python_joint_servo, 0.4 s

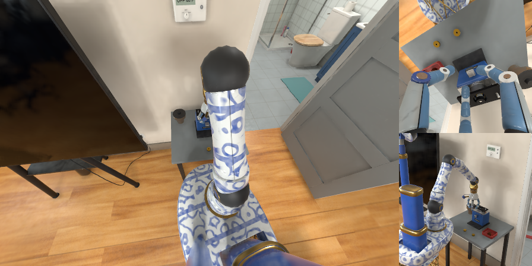R joints -3 23 -19 114 10 45 -43, 458 -94 864, -1 -1 -100, 93 37 -1, 48, tips 0 -32 147, 28 16 146, -27 16 147. Torso joints 464. Base. Camera 7 127 1476, 53 -19 -83, -34 -94 0
arm.servo_j([-0.048, 0.402, -0.329, 1.991, 0.168, 0.783, -0.755])
arm.gripper.move(0.048)
arm.move_thumb(0.000, -0.032, 0.147)
arm.move_index(0.028, 0.016, 0.146)
arm.move_middle(-0.027, 0.016, 0.147)
torso.move(0.464)
base.move(0.000, 0.000, 0.000)

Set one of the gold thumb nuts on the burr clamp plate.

arm.servo_j([0.052, 0.391, -0.198, 2.273, 0.153, 0.503, -1.161])
arm.gripper.move(0.038)
arm.move_thumb(0.000, -0.028, 0.147)
arm.move_index(0.025, 0.014, 0.146)
arm.move_middle(-0.025, 0.014, 0.146)
